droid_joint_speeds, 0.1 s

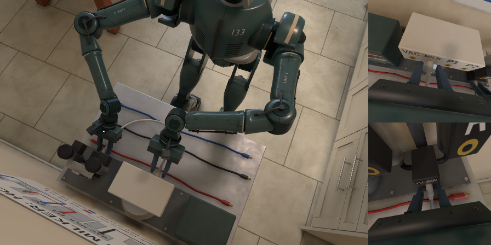R joints 85 49 -108 92 -136 43 -112, 622 -264 38, 68 2 -73, 3 -100 -1, 32. L joints 100 12 -102 84 -124 70 -98, 620 0 185, 71 0 -70, 0 -100 0, 32. Torso joints 349. Base. Camera 706 130 1072, -30 -13 -94, -42 91 0

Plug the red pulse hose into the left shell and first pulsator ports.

[0.10, 0.13, 0.02, 0.24, 0.03, 0.13, -0.01, 0.71, 0.10, 0.07, 0.05, 0.21, 0.05, 0.13, 0.06, 0.71, 0.000, 0.000, 0.000, 0.00]
